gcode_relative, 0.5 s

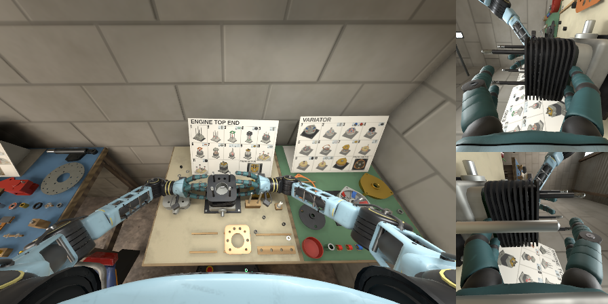R 422 -40 932, 1 100 2, 0 -2 100, 112, tips 19 -65 131, 19 66 131, -19 66 131, -19 -65 131. L 408 91 931, 0 -100 2, 0 -2 -100, 112, tips 19 65 131, 19 -66 131, -19 -66 131, -19 64 132. Base. Head 0 52. Camera 131 1 1526, 62 0 -79, 0 -100 0

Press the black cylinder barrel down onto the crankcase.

T1 G91 G1 X-0.2 Y-1.5 Z4.9 A0.0 B0.0 C0.0 S99.3
T1 M100 (thumb) -0.1 -1.0 -0.6
T1 M100 (ring) 0.0 -1.0 -0.3
T2 G91 G1 X-0.2 Y1.4 Z5.7 A0.0 B0.0 C0.0 S99.6
T2 M100 (thumb) 0.1 1.4 -0.2
T2 M100 (ring) 0.0 1.4 -0.8
